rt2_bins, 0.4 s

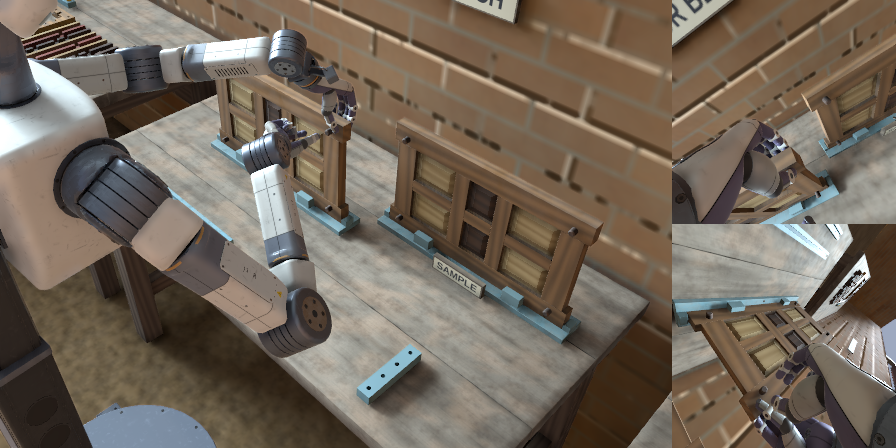R 582 -74 282, 99 -6 -16, -1 90 -43, 23, tips 15 28 124, 24 66 125, 6 66 125, -10 40 66, -21 39 59. L 663 -93 284, -1 -14 -99, -100 7 0, 20, tips 17 -33 123, 22 -67 126, 4 -68 127, -13 -69 122, -27 -68 109. Base. Camera -274 -920 1098, 56 50 -66, 67 -74 1

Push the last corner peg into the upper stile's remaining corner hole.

0 128 128 128 128 128 128 194 128 128 128 128 128 128 128 128 128 128 128 128 128 128 128 128 127 130 127 127 126 207 127 154 140 129 112 133 128 118 131 128 126 128 128 127 128 128 128 128
